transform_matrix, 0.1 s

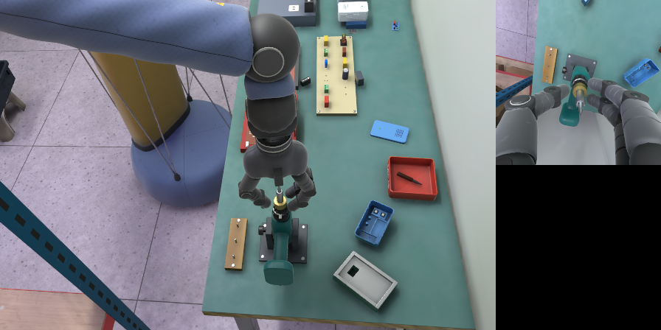R 849 -439 978, -1 0 -100, 76 65 -1, 30, tips 0 -27 176, 15 25 178, -15 26 178. Base. Camera 1122 -799 1712, -41 43 -80, 81 57 -10
matrix: -0.645 0.764 -0.010 0.849 0.764 0.645 0.002 -0.439 0.008 -0.006 -1.000 0.978; gripper: 0.030; thumb: 0.000 -0.027 0.176; index: 0.015 0.025 0.178; middle: -0.015 0.026 0.178
base: 0.000 0.000 0.000

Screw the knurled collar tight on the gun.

matrix: -0.904 0.428 -0.011 0.850 0.428 0.904 -0.001 -0.440 0.009 -0.006 -1.000 0.979
